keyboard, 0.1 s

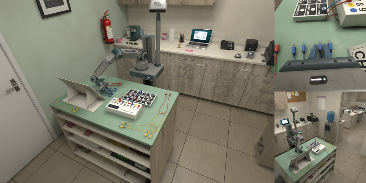R -336 972 1356, 71 64 -29, -38 0 -93, 22. Base. Camera 996, -3 58 81, 100 6 0

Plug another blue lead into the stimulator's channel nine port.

> f1
